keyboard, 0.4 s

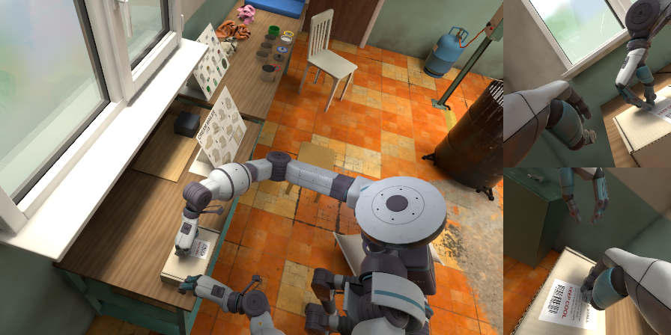R -94 1229 561, 0 100 1, -38 1 -92, 0, tips 19 51 152, 30 63 154, 6 63 154. L -55 1147 375, -55 82 15, 79 58 -22, 25, tips 21 -36 153, 30 -81 154, 6 -80 155. Base. Camera 1328, 10 77 63, 99 -13 0

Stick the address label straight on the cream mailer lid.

R> d1 r9 w1 thumb 1 4 -1 index 0 -3 -1 middle 0 -1 -1
